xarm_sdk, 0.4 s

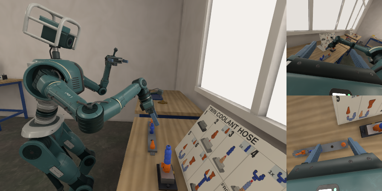R 550 -296 161, 44 -15 -89, -32 -95 0, 86. L 409 130 461, 30 -95 -7, -95 -30 4, 110. Base. Camera 285 -912 455, 28 93 -24, 96 -28 3
right.set_servo_cartesian([549.8, -296.4, 160.7, -179.9, -27.4, -18.7])
right.set_gripper_position(665)
left.set_servo_cartesian([408.9, 130.2, 460.7, 147.8, -85.3, -40.3])
left.set_gripper_position(850)
base.move(0.0, 0.0, 0.0)

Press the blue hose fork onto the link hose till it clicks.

right.set_servo_cartesian([562.1, -208.7, 128.4, -180.3, -27.1, -18.5])
left.set_servo_cartesian([409.0, 130.0, 460.8, 147.8, -85.3, -40.3])
